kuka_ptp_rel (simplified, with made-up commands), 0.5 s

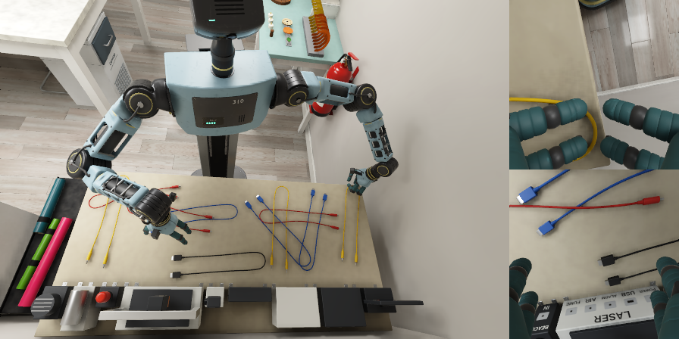R joints 30 50 -32 125 57 -110 -16, 407 -237 165, 8 -4 -100, 43 90 0, 112, tips 19 -66 131, 19 66 131, -19 66 131, -19 -66 131. L joints 5 84 -38 68 107 -66 -52, 305 590 11, -9 -19 -98, -91 42 0, 11, tips 19 14 109, 19 -13 109, -19 -13 109, -19 13 109. Torso joints 798. Base. Camera 615 -91 984, -42 21 -88, 22 97 13

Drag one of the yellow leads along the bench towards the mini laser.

R: PTP_REL {A1 0.10, A2 -0.11, A3 -0.08, A4 -0.03, A5 -0.04, A6 -0.09, A7 0.05}
L: PTP_REL {A1 0.11, A2 -0.51, A3 0.02, A4 -0.61, A5 -0.26, A6 -0.06, A7 -0.32}
L: GRIP(11.6)
